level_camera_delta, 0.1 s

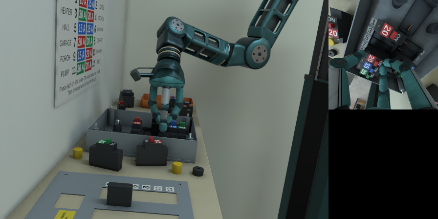R 22 226 840, 2 100 -2, 4 2 100, 33, tips 0 -56 154, 8 5 153, -9 5 153. Base. Camera 300, 2 23 97, 100 -10 0

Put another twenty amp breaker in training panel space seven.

R500499499500500500510t500472494i495497496m506496495 B500500500
